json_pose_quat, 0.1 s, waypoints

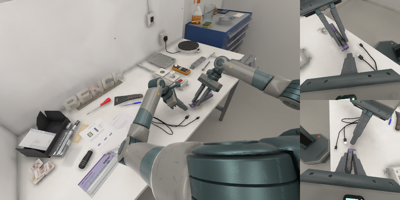R 643 102 906, -28 50 -82, 87 49 0, 24. L 612 172 897, 5 -61 -79, -100 -9 0, 0. Camera 35 326 1568, 70 6 -71, -1 -100 -9
{"right": {"position": [0.643, 0.102, 0.906], "rotation": [0.259, -0.479, -0.825, -0.152], "gripper": 0.024}, "left": {"position": [0.612, 0.172, 0.897], "rotation": [0.221, 0.697, -0.639, 0.239], "gripper": 0.000}}

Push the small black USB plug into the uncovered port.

{"right": {"position": [0.643, 0.102, 0.905], "rotation": [0.261, -0.480, -0.824, -0.150], "gripper": 0.015}, "left": {"position": [0.609, 0.170, 0.897], "rotation": [0.222, 0.700, -0.632, 0.247]}}
